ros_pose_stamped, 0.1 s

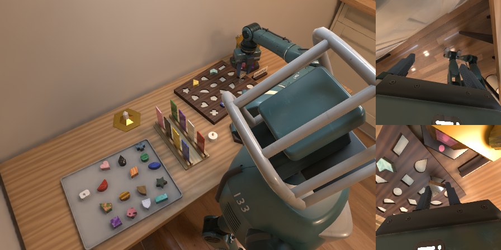R 51 -717 68, 1 0 -100, -95 -32 -1, 35. L 311 361 233, 0 0 -100, 0 -100 0, 110. Base. Camera 208 295 922, 6 -62 -78, -99 -10 0
right_pose: {position: {x: 0.0506, y: -0.7166, z: 0.0676}, orientation: {x: -0.811, y: 0.585, z: -0.001, w: 0.004}}
right_gripper: {position: 0.0351}
left_pose: {position: {x: 0.3112, y: 0.3612, z: 0.2327}, orientation: {x: 1.000, y: 0.000, z: 0.000, w: 0.000}}
left_gripper: {position: 0.1100}
base: {forward: 0.0000, left: 0.0000, turn_left: 0.000}

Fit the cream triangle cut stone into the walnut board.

right_pose: {position: {x: 0.0509, y: -0.7172, z: 0.0573}, orientation: {x: -0.811, y: 0.585, z: -0.003, w: 0.002}}
right_gripper: {position: 0.0001}
left_pose: {position: {x: 0.3116, y: 0.3617, z: 0.2325}, orientation: {x: 1.000, y: 0.000, z: 0.000, w: 0.000}}
base: {forward: -0.0001, left: 0.0001, turn_left: 0.000}
